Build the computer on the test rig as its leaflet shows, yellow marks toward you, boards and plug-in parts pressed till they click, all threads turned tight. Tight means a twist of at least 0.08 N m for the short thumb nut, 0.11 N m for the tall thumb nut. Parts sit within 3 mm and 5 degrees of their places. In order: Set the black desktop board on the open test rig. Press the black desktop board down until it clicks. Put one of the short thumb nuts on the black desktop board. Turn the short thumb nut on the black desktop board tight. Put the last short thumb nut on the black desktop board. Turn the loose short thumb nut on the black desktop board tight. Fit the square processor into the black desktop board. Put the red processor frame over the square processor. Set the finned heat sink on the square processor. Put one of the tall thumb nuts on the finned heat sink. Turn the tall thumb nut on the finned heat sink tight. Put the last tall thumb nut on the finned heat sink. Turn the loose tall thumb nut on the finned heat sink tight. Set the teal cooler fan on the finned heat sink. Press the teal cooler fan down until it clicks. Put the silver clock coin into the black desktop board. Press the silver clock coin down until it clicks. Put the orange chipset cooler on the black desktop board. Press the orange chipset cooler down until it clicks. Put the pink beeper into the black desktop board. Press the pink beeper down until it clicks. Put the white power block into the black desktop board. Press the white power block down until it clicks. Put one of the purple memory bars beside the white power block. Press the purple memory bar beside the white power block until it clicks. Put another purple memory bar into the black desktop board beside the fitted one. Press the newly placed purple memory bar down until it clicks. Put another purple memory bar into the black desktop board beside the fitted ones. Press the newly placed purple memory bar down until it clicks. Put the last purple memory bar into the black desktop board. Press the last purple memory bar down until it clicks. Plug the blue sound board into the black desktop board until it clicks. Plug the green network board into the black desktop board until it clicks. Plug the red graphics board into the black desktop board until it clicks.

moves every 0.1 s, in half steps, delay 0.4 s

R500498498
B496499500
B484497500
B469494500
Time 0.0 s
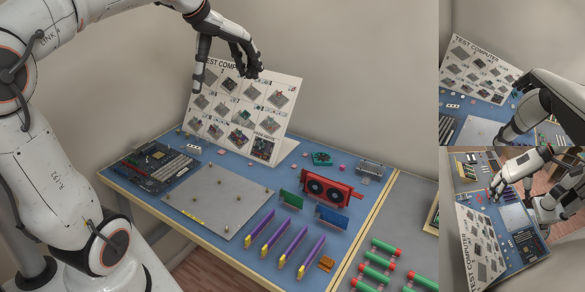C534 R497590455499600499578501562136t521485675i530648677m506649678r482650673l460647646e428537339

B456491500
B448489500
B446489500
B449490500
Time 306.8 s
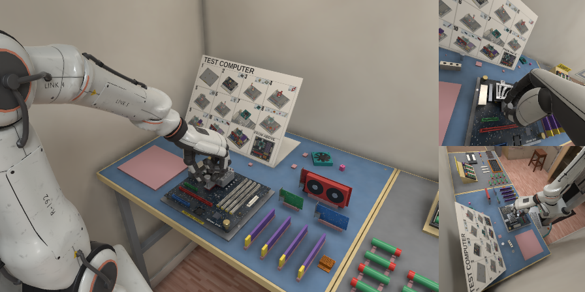C534 R484654432499600500594501533011t521549676i534579678m509583678r486557593l469556584e433536329

R502500500498608502500r500501496l501501497
R502502500498608502500r500501496l500501497
R502502498500608502500
R502502498500608502500m498483492r500501496l500501497
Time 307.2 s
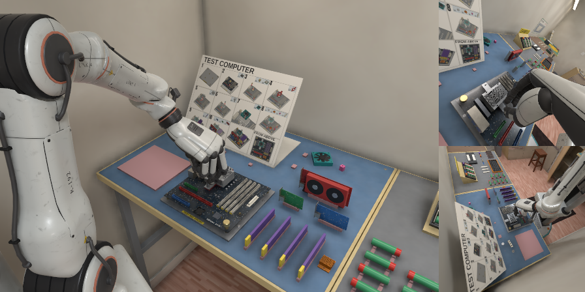C534 R484654432500600501591500459008t522550676i534578677m509582678r486557587l470557579e437537349

R502502498499608504500
R502502498501606504500r499501498l500501497
R502502498502608502500r499502498
R500502498502608500500
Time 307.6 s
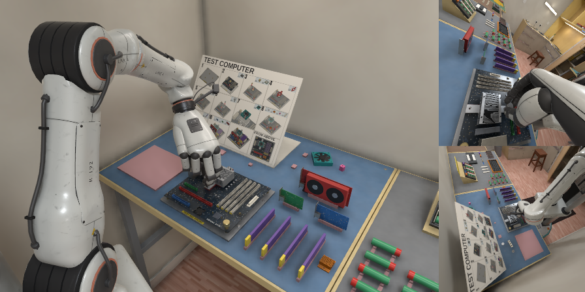C534 R484654432501600500523499403008t522551676i534578677m509582678r486558582l469558575e446547373

R500502498502606502500
R500502498503606503500
R500500498504570501500
R500500500504528501500
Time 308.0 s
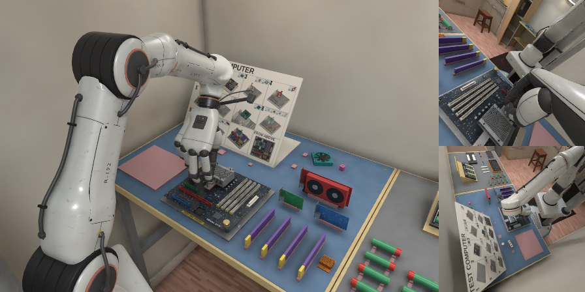C534 R484654433501600498445499416007t520551675i534578677m507581678r486560580l469559572e456552378

hold
hold
hold
hold
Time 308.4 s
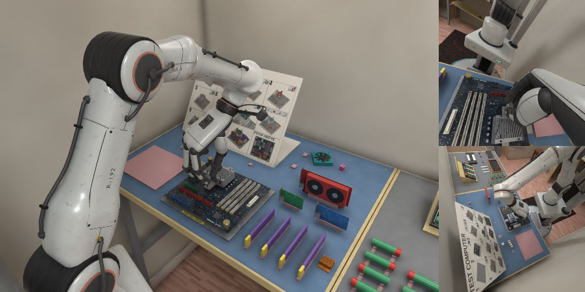C534 R484654432500600498411499455007t520551675i534578677m507581678r486560579l469559572e460550373

R500500500502498500500t503520493i497491497m500487494
R500500500502494500500t501507498i499497499m500496498
R500500502502486500500t500499500i500501500m500501500
R500500502502472500500t500499500m500501500
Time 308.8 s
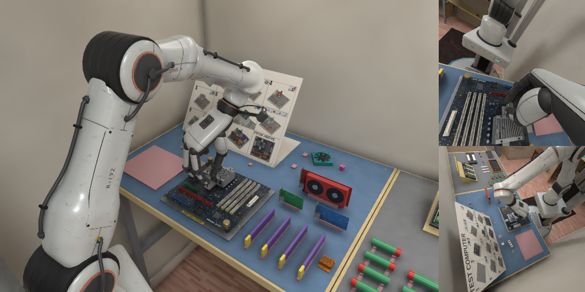C534 R484654432500600499411499455007t520551675i534578677m507581678r486560579l469559572e460550373

R500498502502438500500t499498500i500501500m500502500
R498496500502408498500t499498500i500501500m500502500
R498496502500396498500t499498500i500501500m500502500
R498496502498394498500i499501499
